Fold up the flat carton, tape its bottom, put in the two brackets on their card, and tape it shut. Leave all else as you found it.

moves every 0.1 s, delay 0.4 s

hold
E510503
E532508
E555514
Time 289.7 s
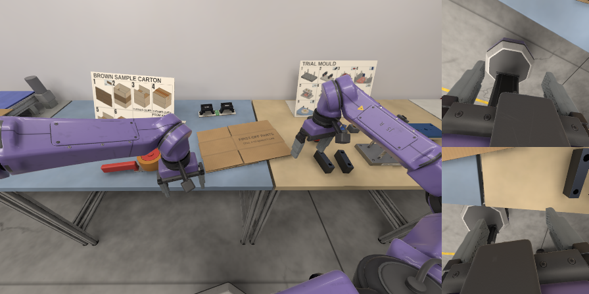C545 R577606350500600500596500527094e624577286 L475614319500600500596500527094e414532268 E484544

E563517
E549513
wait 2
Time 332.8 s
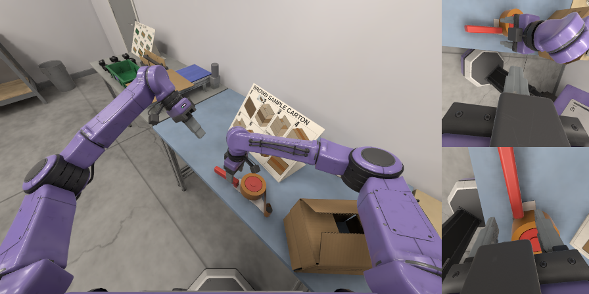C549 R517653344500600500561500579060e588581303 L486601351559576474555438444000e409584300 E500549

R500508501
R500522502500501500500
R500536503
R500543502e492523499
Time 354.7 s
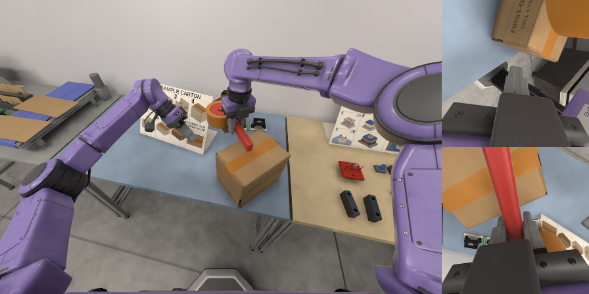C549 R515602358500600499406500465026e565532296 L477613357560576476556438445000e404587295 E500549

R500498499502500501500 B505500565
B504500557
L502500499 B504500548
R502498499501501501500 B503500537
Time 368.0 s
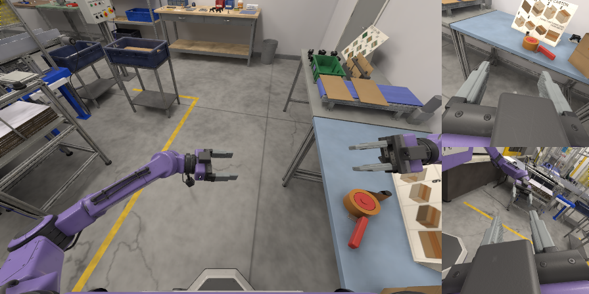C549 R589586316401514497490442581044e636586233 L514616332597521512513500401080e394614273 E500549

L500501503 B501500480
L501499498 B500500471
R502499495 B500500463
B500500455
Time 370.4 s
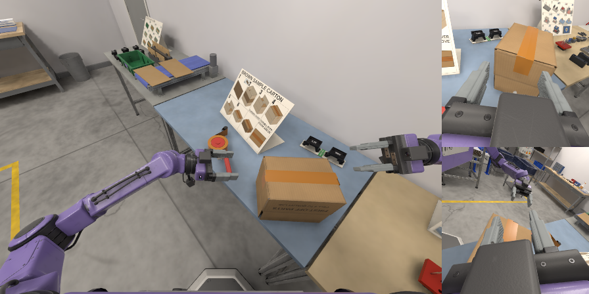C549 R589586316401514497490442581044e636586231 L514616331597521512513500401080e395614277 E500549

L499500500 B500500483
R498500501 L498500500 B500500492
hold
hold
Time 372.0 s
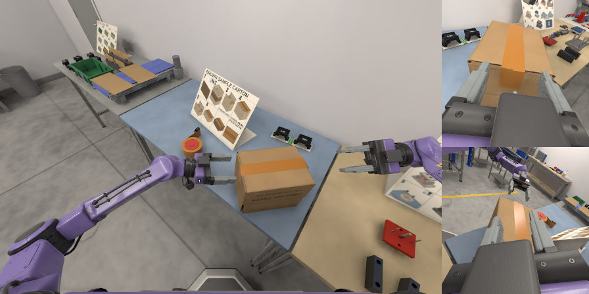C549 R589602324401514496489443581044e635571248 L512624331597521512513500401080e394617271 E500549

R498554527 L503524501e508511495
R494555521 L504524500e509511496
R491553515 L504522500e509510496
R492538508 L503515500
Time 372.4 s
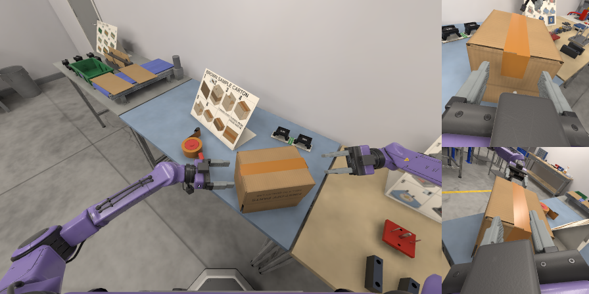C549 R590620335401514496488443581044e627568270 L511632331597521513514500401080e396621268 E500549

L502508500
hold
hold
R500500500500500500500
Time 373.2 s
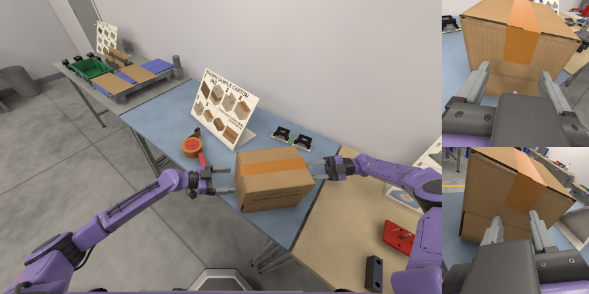C549 R588641342401514496489443581044e618581283 L513641332597521513513500401080e399625267 E500549

R492504499 L507504500
R489506499 L511506501
R488507499 L512507502
R487505498 L512505502
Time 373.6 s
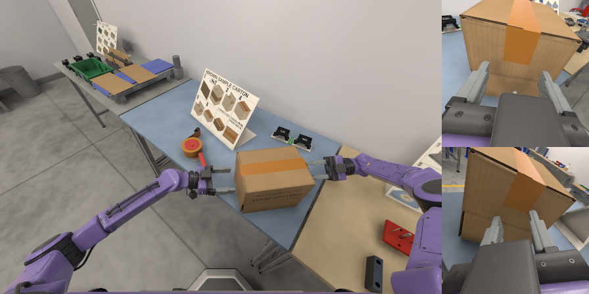C549 R588641342401514496489443581044e618581283 L513641332597521513513500401080e399625267 E500549

R487503497 L512502502
R490500498 L509500501
R494499499 L506499501
R495494500498501500500 L504494505498501500500
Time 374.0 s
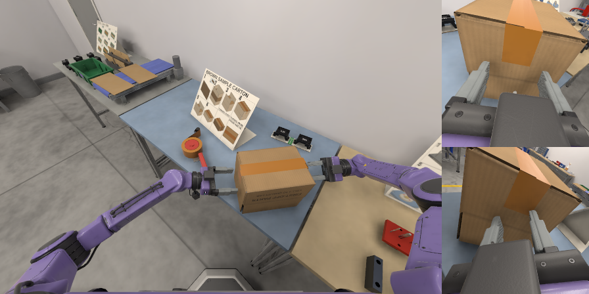C549 R584643342401514496489443581044e618581283 L517644332597521513513500401080e402627268 E500549

R496488501496503499500 L503488510496502500500
R496482502492505498500 L502481517491504499500e509493519
R496479503487507497500 L502478522487506499500e514491525
R496481504483508497500 L503480525483507498500
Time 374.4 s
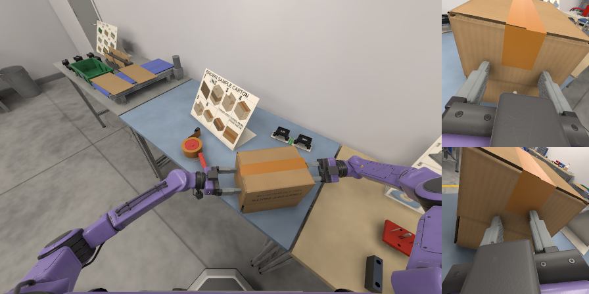C549 R582644341401514497489443581045e619580283 L519644332597521512512500401081e404626270 E500549

R497484504481508497500 L504483525480507498500
R498488504478507498500 L505487523478506499500
R498490504477506499500 L506488521476505499500
R498491503474505499500 L506490517474503499500
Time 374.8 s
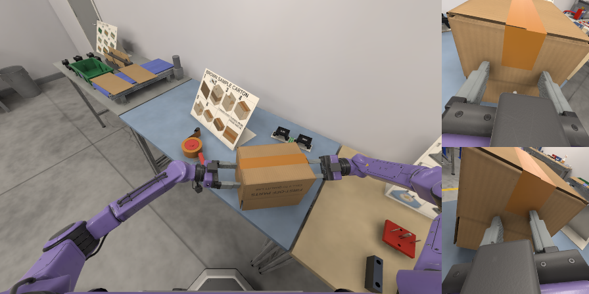C549 R582637343401516503495452588045e622573279 L519638338598521503505489401081e407623278 E500549

R497493502472504500500 L506493513472501499500
R497495501469502501500 L505496509469500500500e515494511
R496499501467501502500 L505499506466498500500e513498507
R496502500464500504500 L505503504463496500500
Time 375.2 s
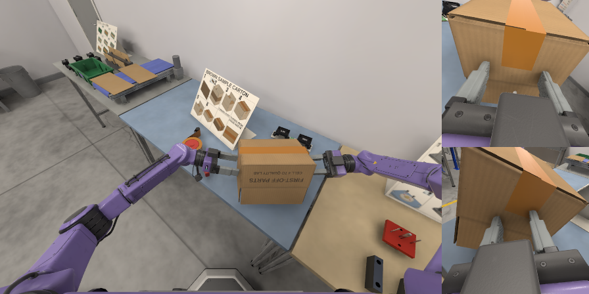C549 R582633344402519508504477597045e623568276 L519633346598518488496463407080e414618287 E500549

R496506500462500505500 L504506502461494500500
R495507500460500506500 L504508500459493500500
R495508500458501507500 L504509499457492501500
R495508499457502508500 L504510499456491501500e495505494
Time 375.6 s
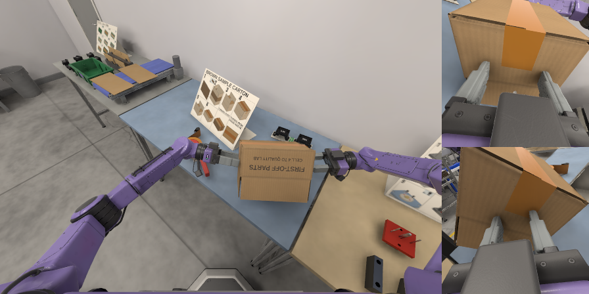C549 R583632345402521505508514599045e621568279 L520632349598511482494432427080e419617290 E500549

R495508499456504508500 L504510499455491502500e492504493
R495508500455505508500 L504510499455491504500e489501494
R495508500455506508500 L503510498454491505500
R495508500456507508500 L502510499455491506500
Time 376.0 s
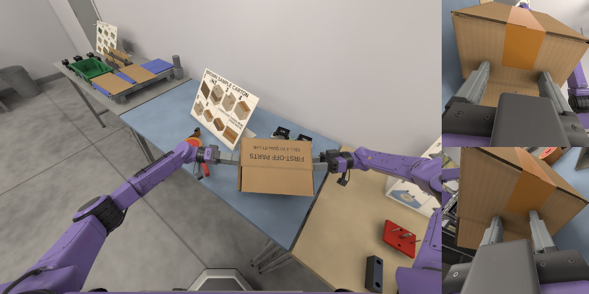C549 R582635345401514498507559581045e617575284 L520635349599502487497406467080e418618289 E500549

R495508500457508507500 L502509498456492507500
R495506500458508505500 L502508497458492508500
R496505499459507504500 L502506496459493508500
R496504499461506502500 L502506493461493507500e488482506
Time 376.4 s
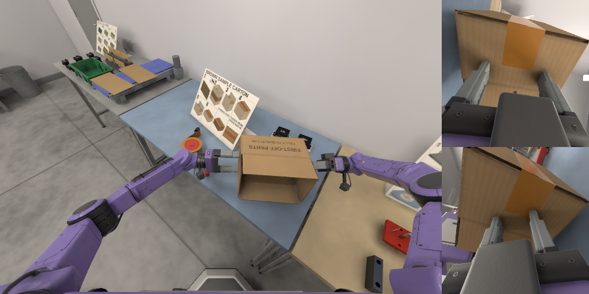C549 R582638345400504500504592539045e616581285 L520638349600500497501402521080e413618287 E500549

R496505499463504501500 L501506491464494507500e490483505
R496507499466503500500 L501508488466494506500e490484504
R495509498468502499500 L501510486469495505500
R495512497471500499500 L502513484471495503500
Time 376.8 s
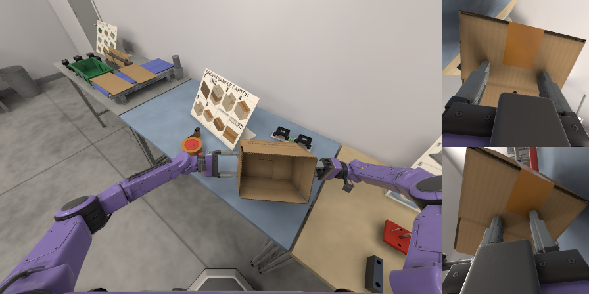C549 R582641344400501508500600490045e618580283 L520640349600508504504424565080e408612289 E500549

R495514497474498498500 L502515482474495502500
R495517497476497498500 L502517480476494502500
R495519497478496497500 L503518479478494501500
R495520496480495497500 L504519478479494500500
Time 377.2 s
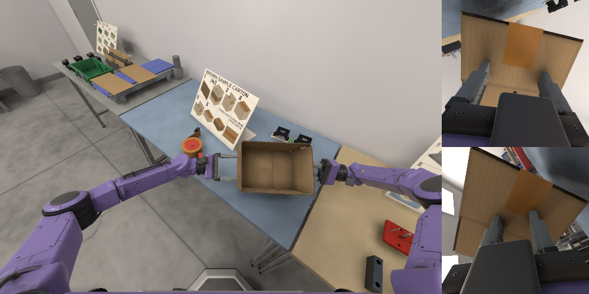C549 R582643344401506511500588452045e618579284 L519643345598516507501456590080e405607289 E500549

R496520496482495497500 L505519478481494499500
R496517496486495497500 L505517480485495499500
R496514497491496498500 L505513484490496499500
L504508490495498500500
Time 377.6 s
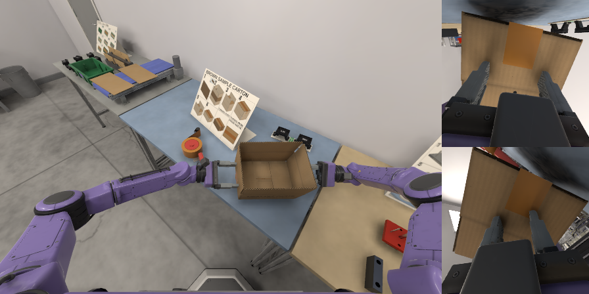C549 R581649342401511504505570429045e614583287 L518649339597520510493483598080e402607287 E500549

R497504500
R502502501 L499502497
R508499502 L493498497
R515486503 L485485497
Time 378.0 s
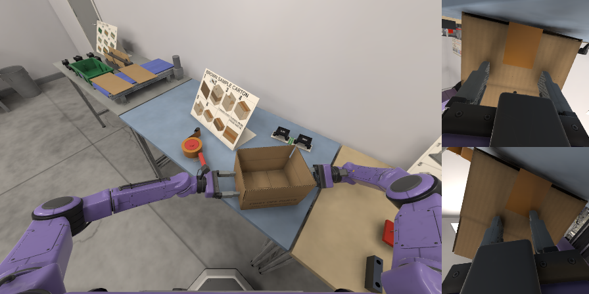C549 R582655341401514496511558419044e611588289 L519655333597521514486499599080e400610284 E500549

R519474502 L481473497
R515475502 L485475497
hold
L497496499
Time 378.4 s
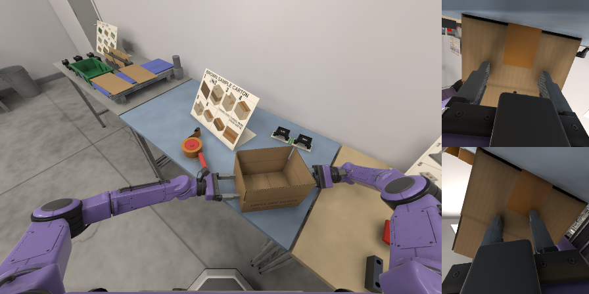C549 R583655341401514496512558419044e611589288 L518655332597521514486500599080e398609284 E500549

hold
L500500501
hold
R508493496505499496505e503485500 L491499500
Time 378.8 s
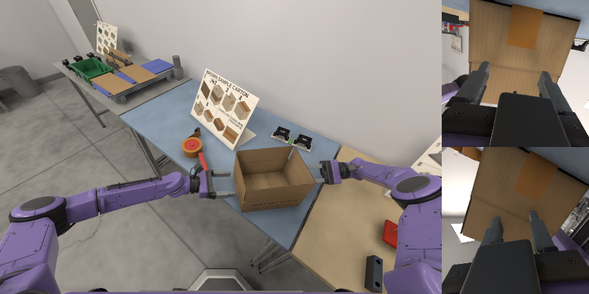C549 R588648342401514496512558419044e614586287 L513648332597521514486500599080e394604283 E500549

R523481491513497489500 L476500500e486498487
R538470486521495482505 L461500500
R545465482525493478500 L454500499
R547463480526490477504 L452499499
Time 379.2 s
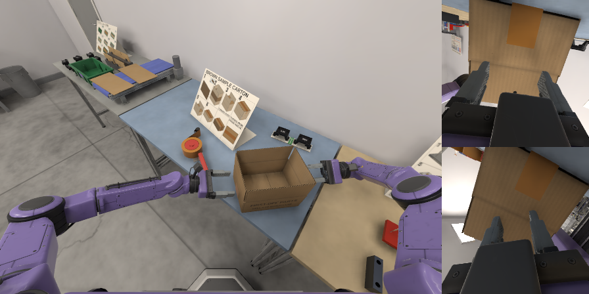C549 R588648342401514496512558419045e614585287 L513648332597521513486500599080e394604283 E500549

R548463480526488477500 L452499499
R549463482525486477505 L461500500
R550464482524485477500 L477500500
R550463482522483477504
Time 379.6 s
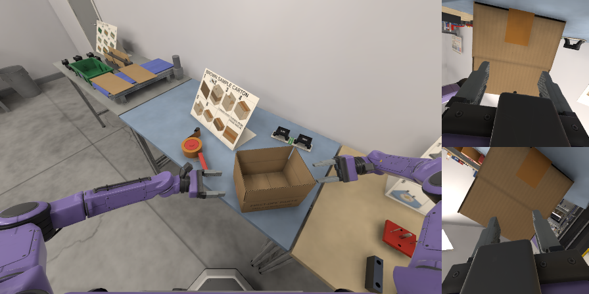C549 R600638338406535497529571436058e620565280 L500648332597521514486500599080e386601276 E500549

R550463482521481477500 L498500500
R551462482520480477505
R551461482518479477500
R551461482517478477504
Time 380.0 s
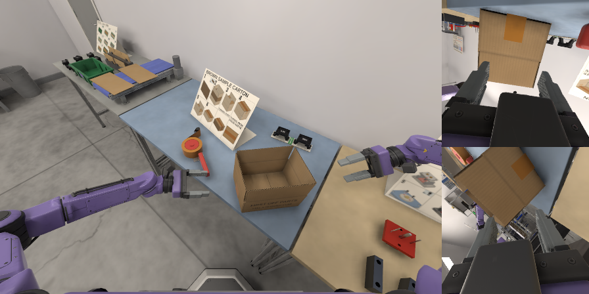C549 R617626332420560498557574465067e623550269 L488648332597521514486500599080e382598271 E500549

R551460482515476476500
R551460482513475476505
R552459482512475476500e489477487
R552459482510474476504e484475494
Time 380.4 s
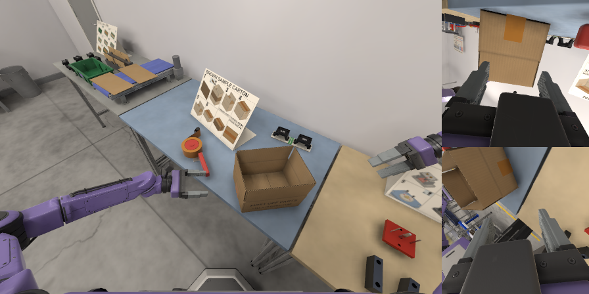C549 R634613326440580498580560498076e623540260 L488648332597521513486500599080e382598271 E500549

R553459482508474476500e479474500
R552458482506473475505e477475505
R552457483504473475500e476478508
R543464486503477479500e480483507
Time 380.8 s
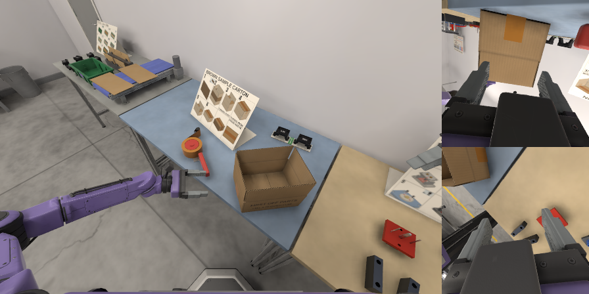C549 R652599319464593499589534531085e619532255 L488648332597521513486500599080e382598271 E500549

R527477492501486487500e488490505
Re494495503
hold
R501500500
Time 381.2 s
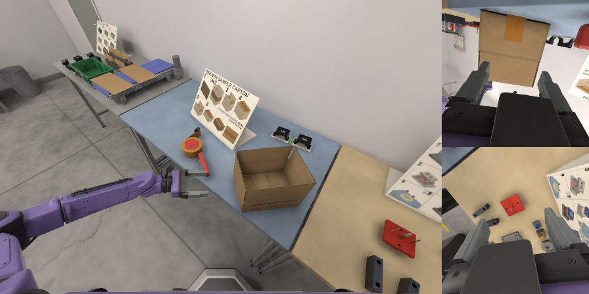C549 R670585313492600500580507559090e612525256 L488648332597521513486500599080e382598271 E500549

hold
hold
B500500505
B500500514
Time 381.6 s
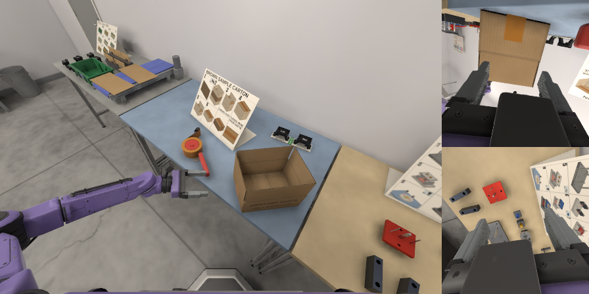C549 R674582312500600500575500566090e611524257 L488648332597521513486500599080e382598271 E500549

B500500525
R498499502 B500500535
L498500501 B500500544
B500500552
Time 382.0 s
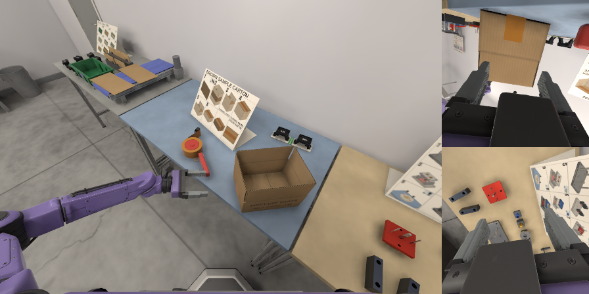C549 R674582312500600500575500566090e610524258 L488648332597521513486500599080e381598271 E500549

L498500500 B500500559
R499500500500499500500 B500500566
R499500501 B500500571
B500500576
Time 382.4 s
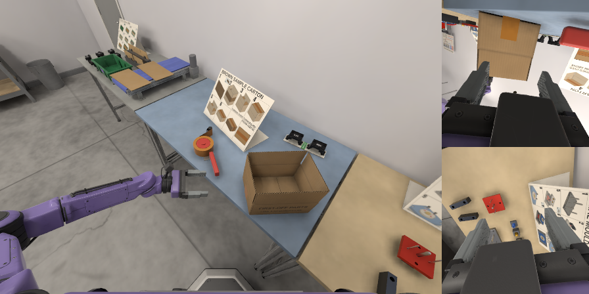C549 R674582312500600500575500566090e610524260 L488648332597521513486500599080e381598269 E500549

B500500579
B500500580
B500500580
B500500580
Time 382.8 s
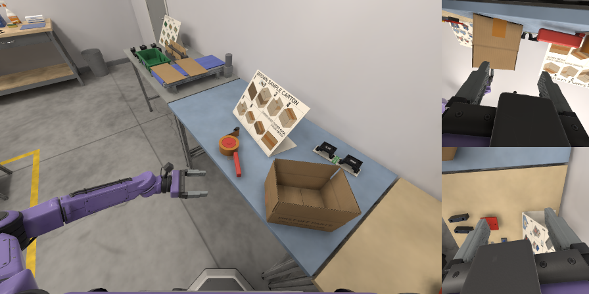C549 R674582312500600500575500567090e609524261 L488648332597521513486500599080e380598268 E500549

B500500578
B500500574
B500500568
B500500562
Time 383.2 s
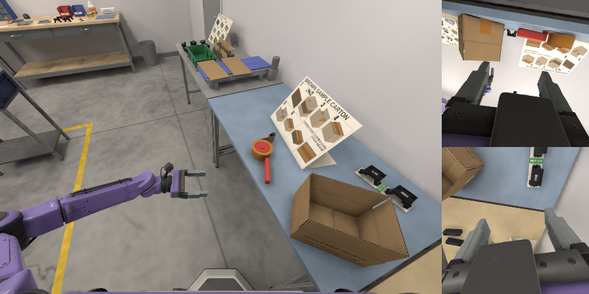C549 R674582313500600500575500567090e609524261 L488648332597521513486500599080e380598267 E500549

B500500556
B500500548
R501500499 B500500539
R501500498 B500500529
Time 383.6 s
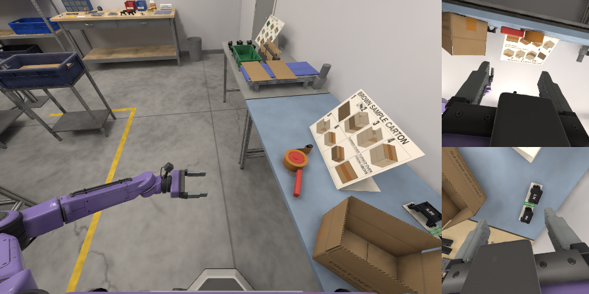C549 R674581313500600500575500567090e610524260 L488648332597521513486500599080e381598268 E500549

L501500500 B500500520
R501500498 B500500509
R501500498500501500500 L502500500 B504500497
B512500484
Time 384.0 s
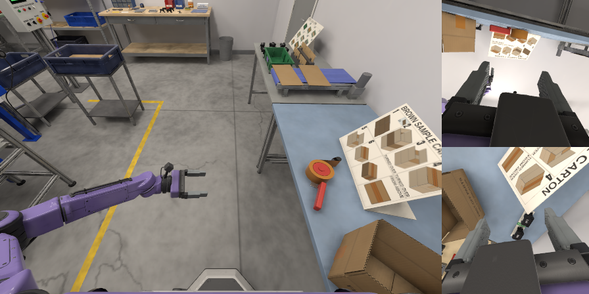C549 R674581312500600500575500567090e611524258 L488648332597521513486500599080e382598270 E500549

B524499470
R502502503 L502501503 B535499456
B544498445
R502502503 B552497436
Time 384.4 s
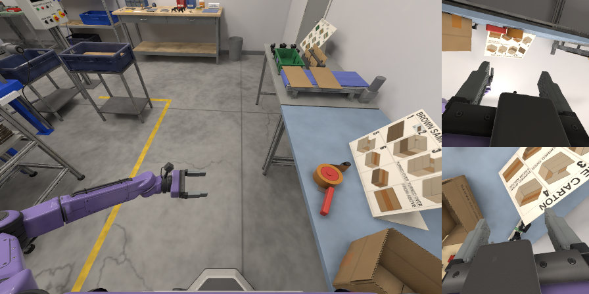C549 R674581312500600500575500566090e611524258 L488648332597521514486500599080e383598274 E500549

R502501500 B557496430
L502500500 B560496428
B561496427
B559496429
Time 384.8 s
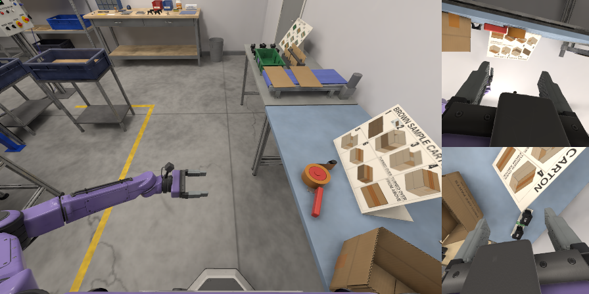C549 R675581312500600500575500566090e612524257 L488648332597521514486500599080e384598278 E500549

B555496433
B549497441
B541498451
B531499463
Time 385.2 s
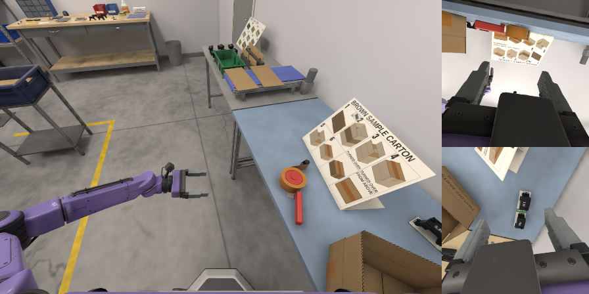C549 R675581311500600500575500566090e612524257 L489648332597521513486500599080e384598278 E500549

L498499497 B520499476
R498498498 B509499489
R497498498 L497499497
R498498498
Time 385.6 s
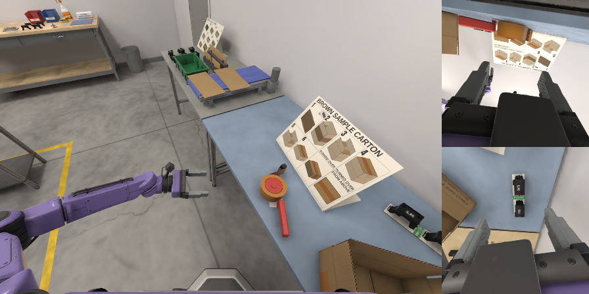C549 R674582311500600500575500566090e610523256 L488648331597521513486500599080e382598271 E500549

hold
hold
hold
R502523500e497500507 B500500500
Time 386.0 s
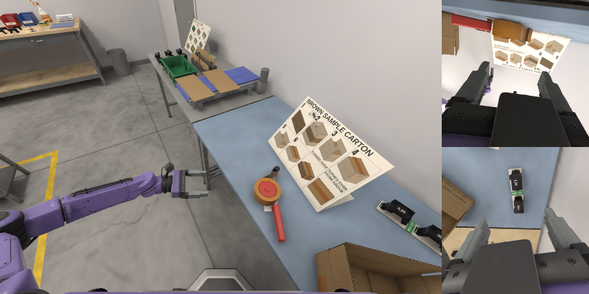C549 R674582312500600500575500566090e611523257 L488648332597521513486500599080e382598271 E500549

R502545497e495502514
R504562495500501500500e498506516
R505566496
R506567496
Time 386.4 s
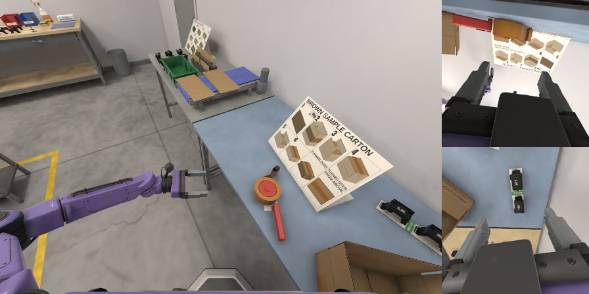C549 R674582312500600500575500566090e610524257 L488648332597521513486500599080e382598271 E500549

R505567496
R505567496
R504567496501501499500
R504567496
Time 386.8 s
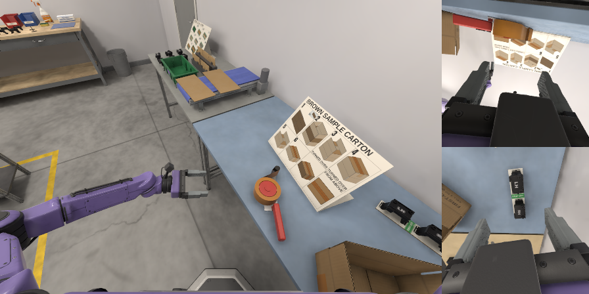C549 R676602311500600499576501565090e612527262 L488648332597521513486500599080e382598271 E500549

R504568497
R504568497500501500500
R504564497
R503544498
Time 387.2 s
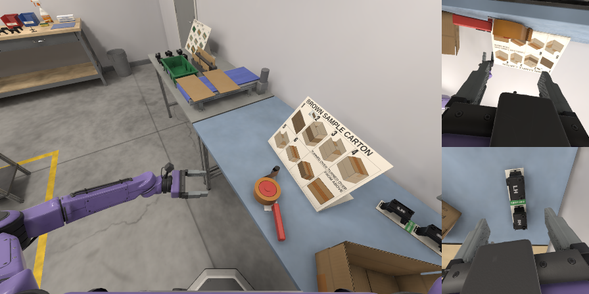C549 R677626310500600500576500565090e617535266 L488648332597521514486500599080e382598271 E500549

R501522499
hold
hold
hold
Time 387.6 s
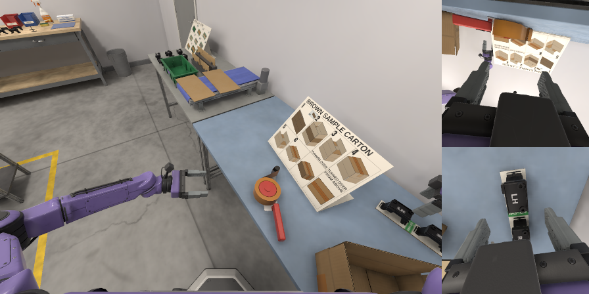C549 R679649308499600499577501564090e622548269 L488648332597521514486500599080e382598271 E500549

hold
R501516500500502500500
R501531500500504500500
R501542499500505500500
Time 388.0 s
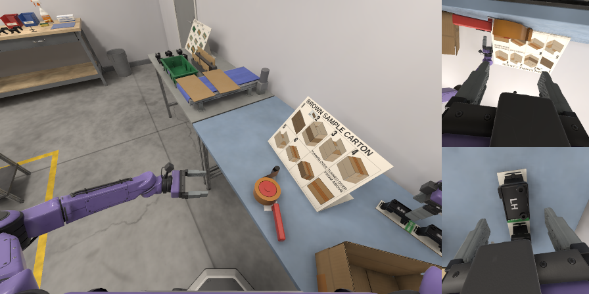C549 R679652308500600500577500564090e623548269 L488648332597521513486500599080e382598271 E500549

R501543500501504500500
R501536499
R500525500
R500513500
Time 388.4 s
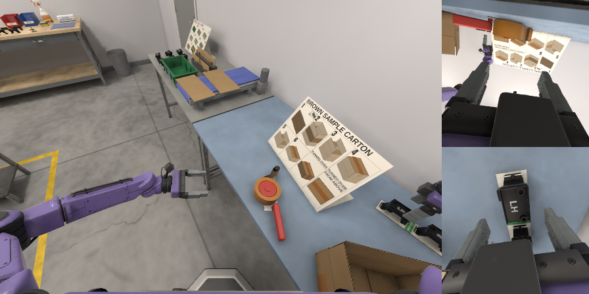C549 R679658308500600499579501562090e624554271 L488648332597521513486500599080e382598271 E500549

hold
hold
R500500500500500500460
R500500500500500500460
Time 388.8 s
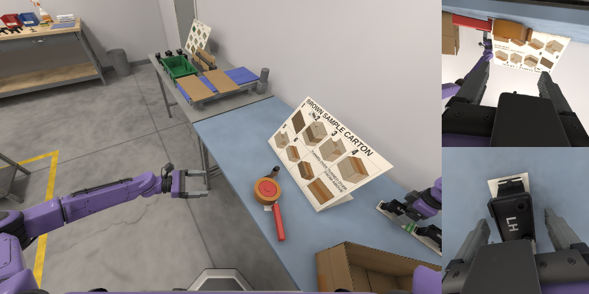C549 R679670308499600500580500560090e625562271 L488648332597521514486500599080e382598271 E500549

R500500500500501500460
R500500499500500500460
R500500500500500500490
R500500500500500500490
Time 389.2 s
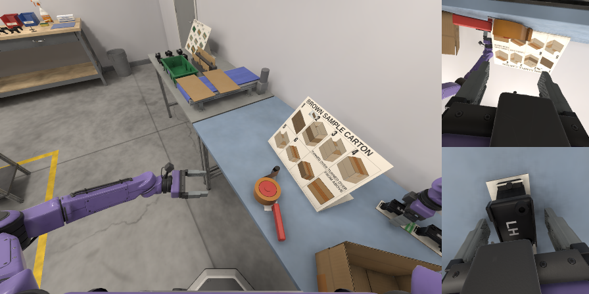C549 R679671308500600500580500560069e626562271 L488648332597521513486500599080e382598271 E500549

R500500500500500500490
hold
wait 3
R500491500 L496491506492488499497
R500478500 L492481513484476499494
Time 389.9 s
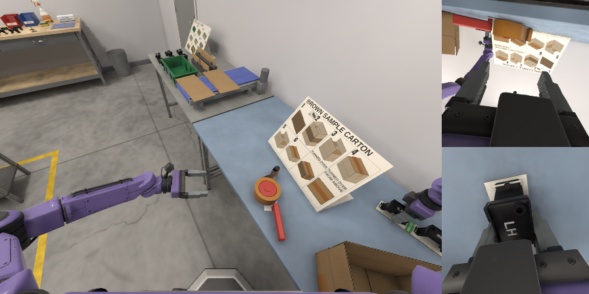C549 R679670308500600500580500560052e626562271 L488648332597521513486500599080e382598271 E500549

R500458500 L488475517478468498500
R499441499e489459497 L485473517477466499497
R499431499499504499500e485454495 L484474516477467499500
R499428499499508500500e483456494 L485474516477469500497
R500429500499510500500 L485475516477470501500
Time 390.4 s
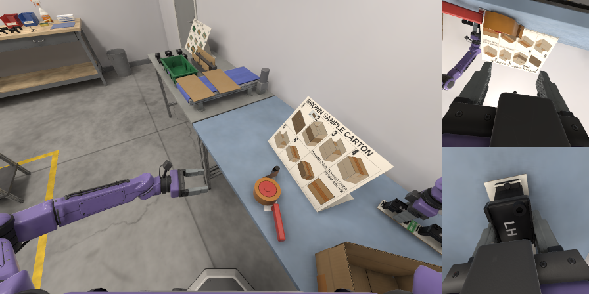C549 R679665308500600501580500560052e625557270 L486643335592524531465515593074e378595267 E500549

R501430500499511500500 L485475516478472502497
R501430500499511500500 L485476514479473503500
R499430499499511500500 L485476513479474504497
R496430501500511500500 L485477512479475505500
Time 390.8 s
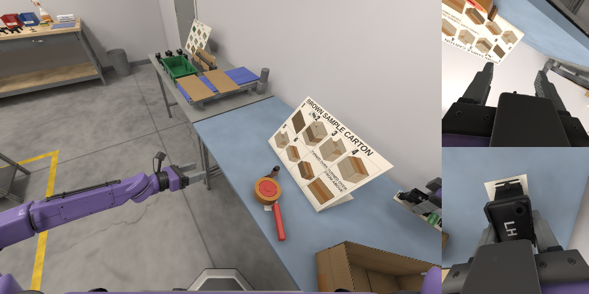C549 R679641308500600501584500554052e620541268 L481634341576535555435537566068e375587264 E500549

R490432503500511500500 L484476511479476505497
R477440508500511500500 L484477511478476506500
R463450513499511500500 L484476510477475505497
R449466518499511501500 L485476510475475505500
